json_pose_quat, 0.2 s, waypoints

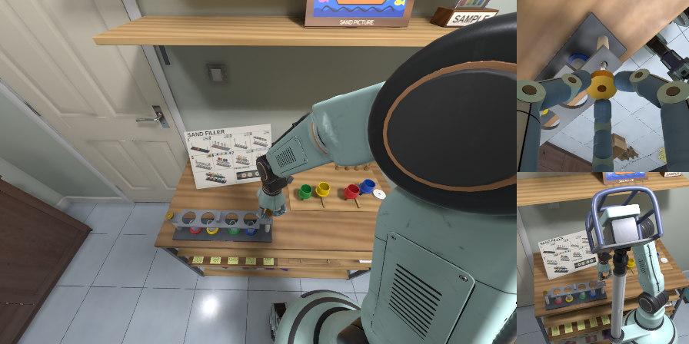R 341 169 190, 0 0 -100, -97 -23 0, 24, tips 0 -21 147, 17 11 146, -17 9 146. Base. Head 0 50. Camera 44 210 768, 64 0 -76, 0 -100 0
{"arm": {"position": [0.341, 0.169, 0.190], "rotation": [0.002, -0.784, 0.621, -0.001], "gripper": 0.024, "thumb": [0.000, -0.021, 0.147], "index": [0.017, 0.011, 0.146], "middle": [-0.017, 0.009, 0.146]}, "base": [0.000, 0.000, 0.000], "head": [0.000, 0.871]}

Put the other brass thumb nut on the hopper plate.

{"arm": {"position": [0.339, 0.170, 0.187], "rotation": [0.000, -0.787, 0.617, 0.002], "gripper": 0.009, "thumb": [0.000, -0.014, 0.144], "index": [0.011, 0.005, 0.143], "middle": [-0.011, 0.005, 0.143]}, "head": [-0.003, 0.870]}
